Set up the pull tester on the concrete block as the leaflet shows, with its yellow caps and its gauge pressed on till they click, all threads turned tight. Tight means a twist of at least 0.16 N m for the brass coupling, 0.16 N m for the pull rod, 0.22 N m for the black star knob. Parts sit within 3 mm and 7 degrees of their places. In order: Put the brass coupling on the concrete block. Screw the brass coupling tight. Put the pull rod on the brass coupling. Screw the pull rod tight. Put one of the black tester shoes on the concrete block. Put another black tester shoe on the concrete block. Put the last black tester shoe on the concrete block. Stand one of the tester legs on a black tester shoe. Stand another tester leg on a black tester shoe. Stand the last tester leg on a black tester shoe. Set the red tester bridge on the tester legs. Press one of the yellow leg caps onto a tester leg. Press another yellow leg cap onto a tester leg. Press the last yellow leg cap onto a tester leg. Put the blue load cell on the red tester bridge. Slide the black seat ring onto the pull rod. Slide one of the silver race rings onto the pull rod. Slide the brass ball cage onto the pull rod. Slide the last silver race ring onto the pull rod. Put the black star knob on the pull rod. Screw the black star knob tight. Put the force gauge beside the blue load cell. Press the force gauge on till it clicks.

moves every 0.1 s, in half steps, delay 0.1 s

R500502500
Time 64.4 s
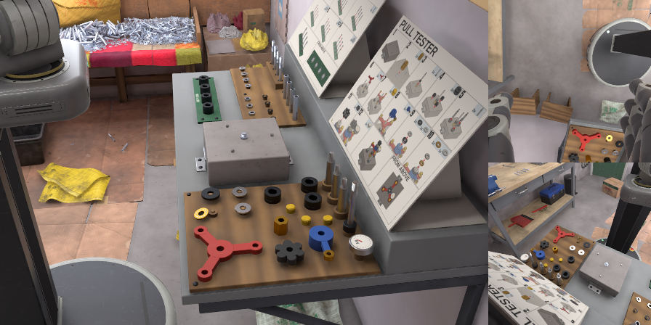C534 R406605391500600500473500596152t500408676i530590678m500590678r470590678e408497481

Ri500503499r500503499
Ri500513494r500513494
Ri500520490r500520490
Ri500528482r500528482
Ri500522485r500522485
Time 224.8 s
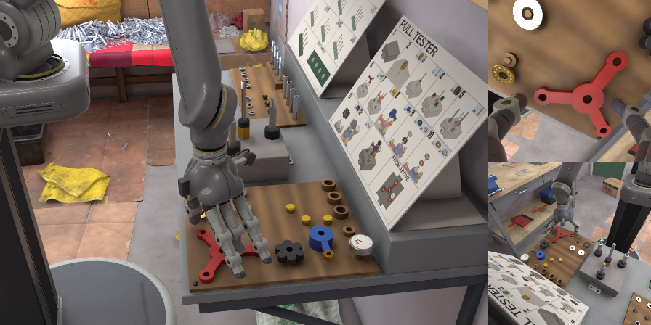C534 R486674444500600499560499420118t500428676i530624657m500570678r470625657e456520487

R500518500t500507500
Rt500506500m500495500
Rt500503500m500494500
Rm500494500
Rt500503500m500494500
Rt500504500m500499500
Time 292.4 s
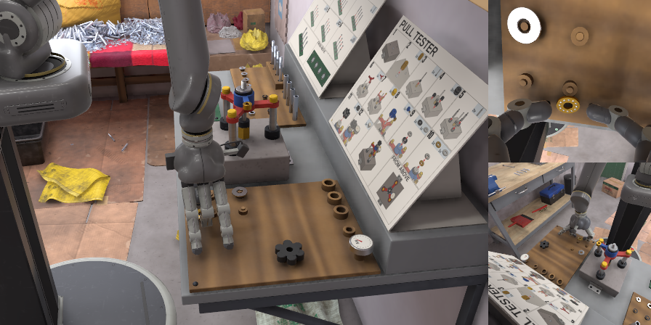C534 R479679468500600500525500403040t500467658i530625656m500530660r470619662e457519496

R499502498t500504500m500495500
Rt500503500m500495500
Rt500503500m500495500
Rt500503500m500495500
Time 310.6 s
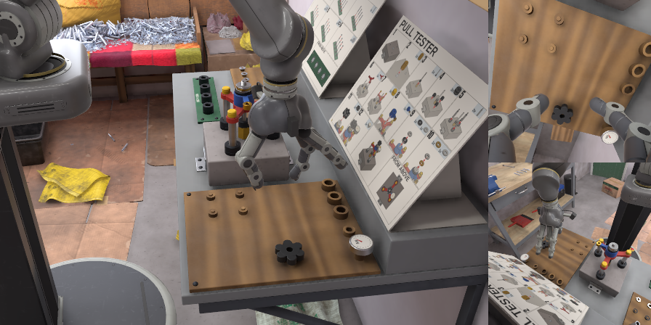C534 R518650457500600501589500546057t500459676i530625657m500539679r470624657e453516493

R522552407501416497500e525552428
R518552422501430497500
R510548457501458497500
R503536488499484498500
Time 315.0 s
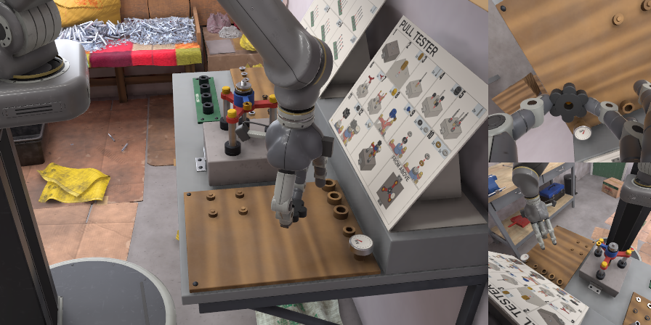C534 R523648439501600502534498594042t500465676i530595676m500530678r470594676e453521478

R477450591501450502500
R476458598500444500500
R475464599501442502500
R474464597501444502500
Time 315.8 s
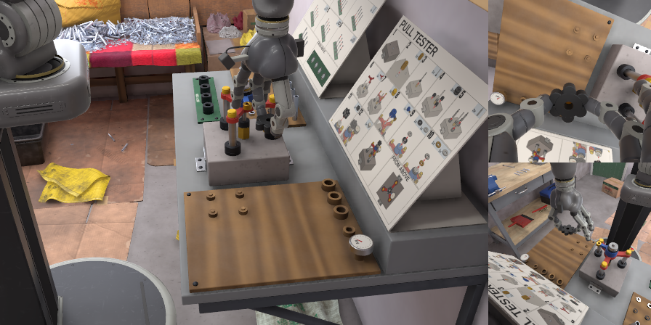C534 R513626480499600501454498589042t500465676i530595676m500530678r470594676e432502493

R474462593503444501500
R473462591503444501500
R472462589501444502500
R474464588501446502500
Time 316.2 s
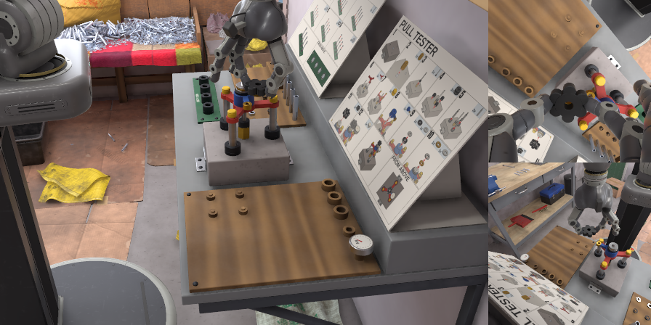C534 R507617502498600500421498561042t500465676i530595676m500530678r470594676e423497500

R481474571503458501500
R485486547503472501500
R489494537501478502500
R489494537501478502500e505500491
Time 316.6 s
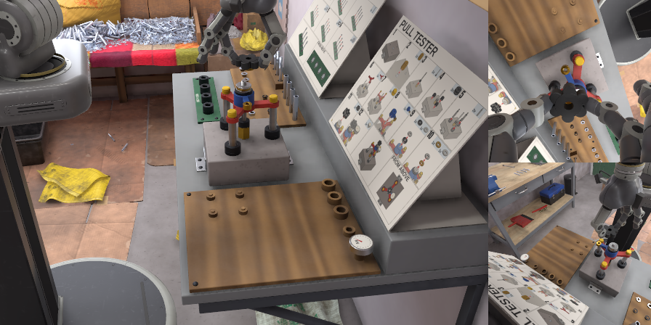C534 R503611519498600500405498531042t500465676i530595676m500530678r470594676e417495504

R489502532502480499500e508502480
R493522517502488499500
R495530509503494501500
R499516503
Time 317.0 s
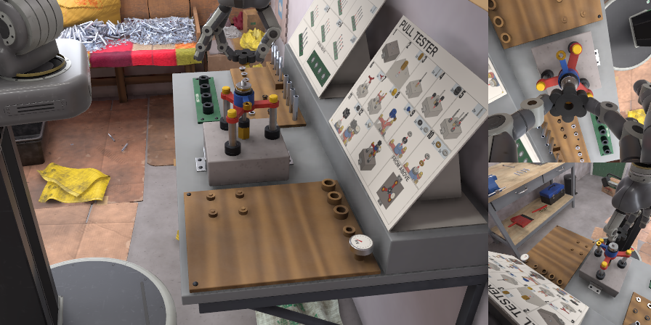C534 R501612526498600500402498518042t500465676i530595676m500530678r470594676e418496502

hold
R498500496
hold
hold
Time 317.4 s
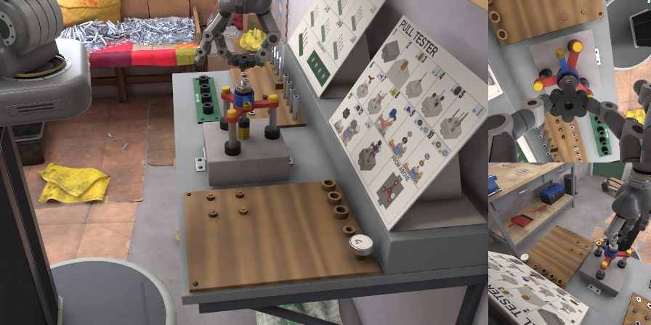C534 R501614526497600500401497517042t500465676i530595676m500530678r470594676e419496501

hold
R497500495
hold
hold
hold
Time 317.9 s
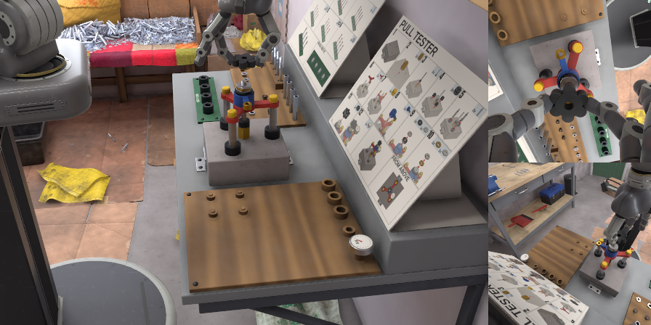C534 R501614526497600500401497517042t500465676i530595676m500530678r470594676e419496501

R495514494499500498500
R493528490
R496530491
R497524495
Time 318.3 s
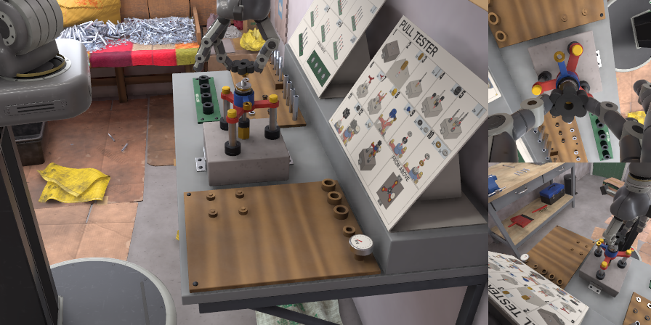C534 R500618525498600500401498517042t500465676i530595676m500530678r470594676e420496501

R498520496
R496516497
hold
R498502496
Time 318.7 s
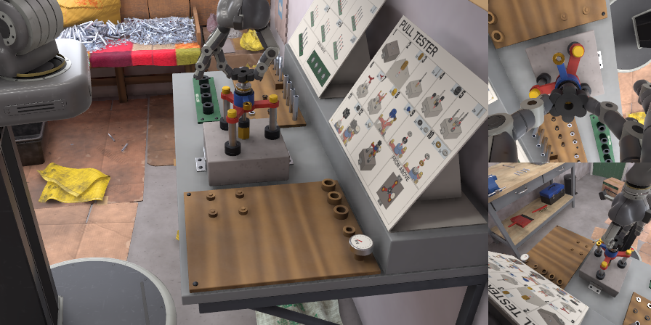C534 R500622525498600500401498517042t500465676i530595676m500530678r470594676e423497500

hold
hold
R498502496500524500500
R498502496500552500500
R498502496500576500500
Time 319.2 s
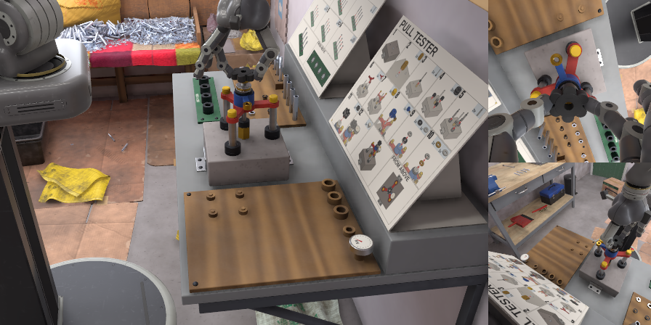C534 R500622525498600500405498530042t500465676i530595676m500530678r470594676e423497501

R499502498500592500500
R498502496500600500500
R498502496500600500500
R498502496500600500500
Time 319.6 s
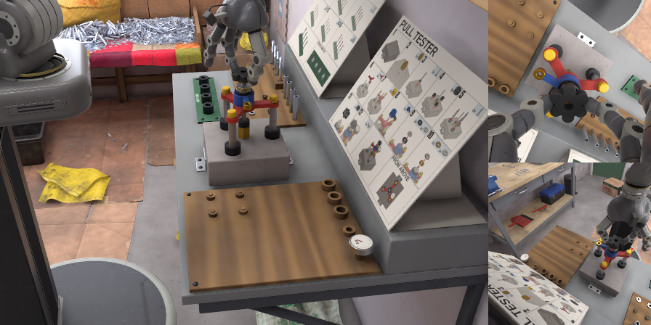C534 R500622525499600501456498590042t500465676i530595676m500530678r470594676e422497504

R498502496500600500500
R498502496500598500500
R498502496500596500500
R498502496500594500500
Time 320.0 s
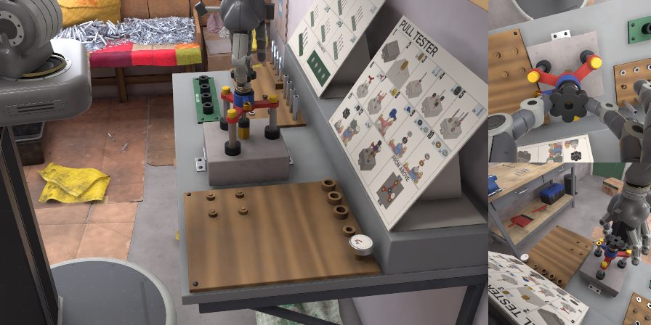C534 R501622525500600502531498595042t500465676i530595676m500530678r470594676e421496506

R498502496500594500500
R498502496500594500500m500483496
R498502496500596500500
R498502496500596500500
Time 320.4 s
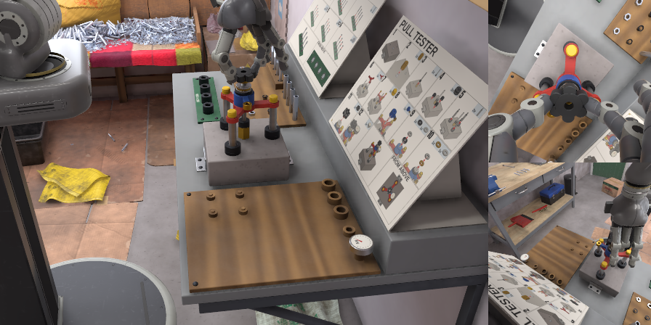C534 R501622525501600501582498557042t500465676i530595676m500530678r470594676e420496508

R498502496500594500500
R498502496500594500500
R498502496500594500500
R498502496500594500500
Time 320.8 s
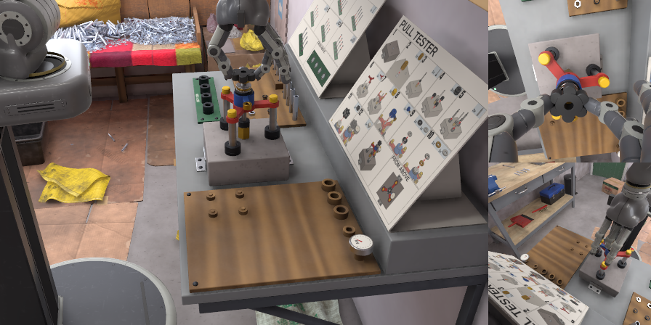C534 R501622525502600500599498486042t500465676i530595676m500530678r470594676e420496510

R498502496500594500500
R498502496500596500500
R498502496500596500500
R498502496500594500500
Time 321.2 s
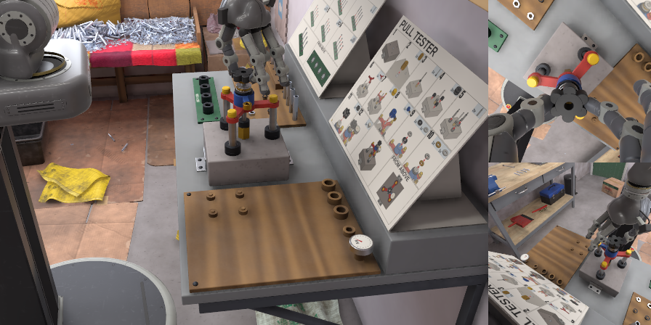C534 R501622525501600499563498422042t500465676i530595676m500530678r470594676e419496512

R498502496502594499500
R498502496502596499500
R496502497500596500500
R496502497500596500500
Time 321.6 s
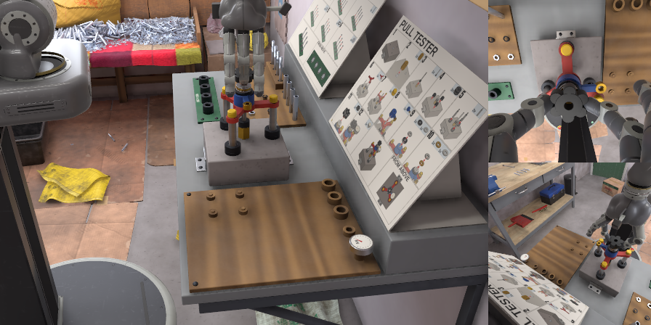C534 R500622525500600498484498401042t500465676i530595676m500530678r470594676e420496514

R498502496500598500500e505502506
R498502496500600500500
R498502496500600500500
R496502497500600500500
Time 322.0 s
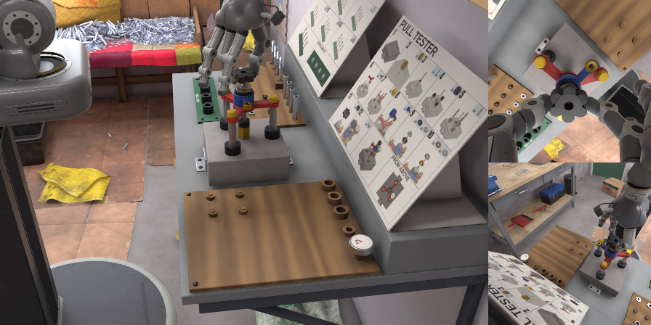C534 R500622525499600498426498433042t500465676i530595676m500530678r470594676e420496515

R496502497502598499500
R496502497500584500500
R498502496500564500500
R498502496499538498500
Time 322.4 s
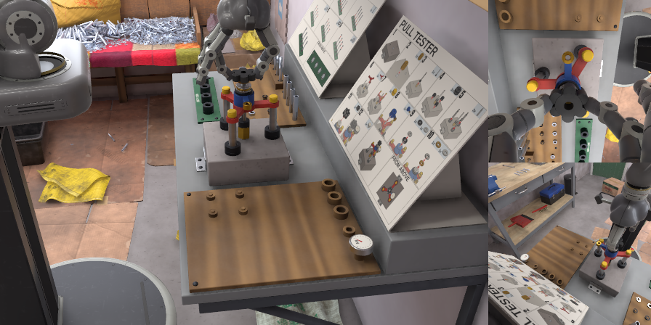C534 R500622525498600499400498496042t500465676i530595676m500530678r470594676e420497517

hold
R498502496500502500500
hold
Rt500511497m500486496
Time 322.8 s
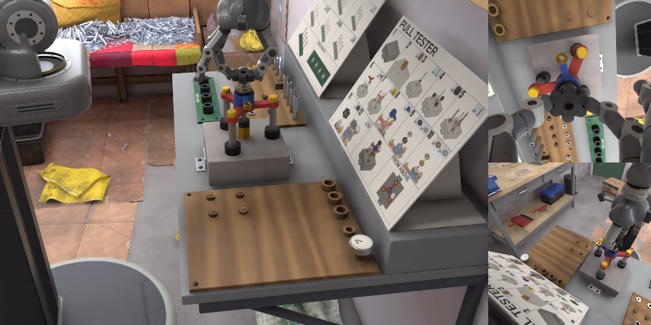C534 R500622525498600499400498508042t500465676i530595676m500530678r470594676e420497518

Rt500505499m500494499
R498502496500498500500t500499500m500501500
R498502496500496500500t500498500m500502500
Rt500497500m500503500
R496502497502498499500t500496500m500504500
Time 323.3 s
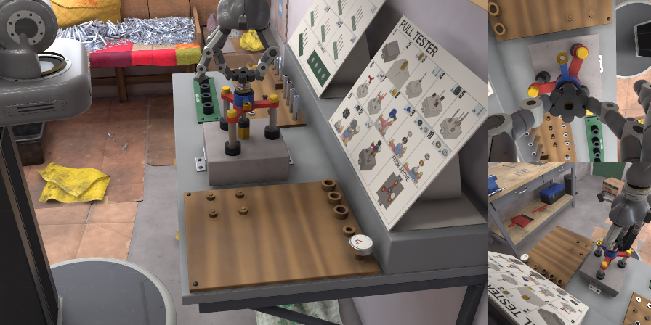C534 R500622525498600499400498506046t500463676i530595676m500532679r470594676e420497518

R498502496502496499500t500490500i500512494m500511500r500513494
R499500498500478500500t500489500i500517491m500509500r500520489
R499500498500454500500t500494500i500517490r500517490
R499500498500428500500t500499500i500516489r500516489
